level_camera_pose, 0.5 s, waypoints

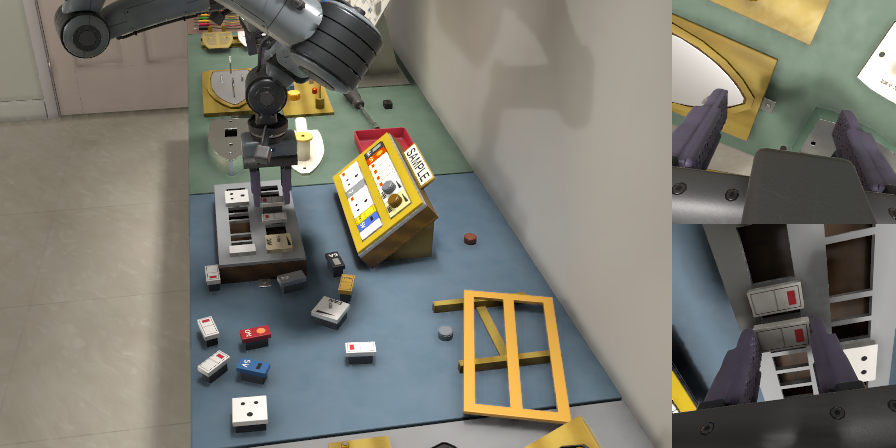R -117 716 1212, 0 100 0, -99 0 -16, 43. L -174 638 1701, 6 99 16, 35 12 -93, 94. Base. Camera 789, 0 54 84, 100 0 0
R471679553500600500401500484043 L456659675506599516535512407094 B500500500

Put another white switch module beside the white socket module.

R471685553500600500401500484031
